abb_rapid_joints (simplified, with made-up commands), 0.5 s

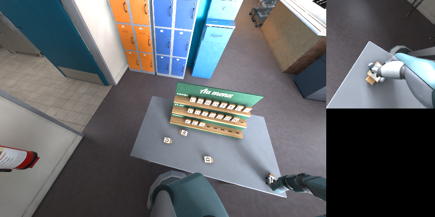R joints 1 55 96 29 136, 600 5 9, 44 41 -80, -58 -55 -61, 0, tips 56 56 113, 20 42 64, 5 42 112. Torso joints 710. Base. Head 70 58. Camera -37 238 828, 18 50 -84, 94 -34 0
MoveAbsJ [0.8,55.5,95.6,28.6,135.6], v10, fine, tool0;
g_MoveTo 0.0;
Set_thumb [55.8,56.3,112.5];
Set_index [20.5,42.0,63.8];
Set_middle [5.0,42.4,112.4];
Set_torso [710.4];
Set_base [0.0,0.0,0.0];
Set_head [69.9,57.6];

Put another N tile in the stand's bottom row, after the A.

MoveAbsJ [0.8,54.7,96.1,29.3,135.7], v10, fine, tool0;
g_MoveTo 0.3;
Set_thumb [51.8,60.6,111.6];
Set_index [20.5,42.8,63.1];
Set_middle [5.0,43.8,112.6];
Set_head [69.8,57.6];
